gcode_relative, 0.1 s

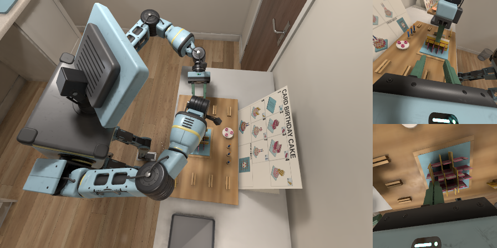R 494 65 107, 1 -1 -100, 0 -100 1, 1. L 485 224 140, 10 -92 -38, -99 -11 -1, 44. Base. Camera 501 -273 898, -7 41 -91, 99 12 -3

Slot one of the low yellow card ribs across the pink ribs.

T1 G91 G1 X0.0 Y0.3 Z-2.9 A0.0 B0.0 C0.0 S0.0
